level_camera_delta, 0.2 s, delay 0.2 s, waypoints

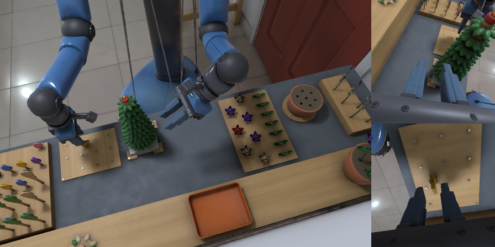R -366 802 341, 0 100 0, 27 0 -96, 28. L -62 650 327, -74 60 -31, -39 0 92, 28. Base. Camera 883, -2 90 44, 100 2 0

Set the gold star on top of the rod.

R500518499500500500500 L500499500 B500500500
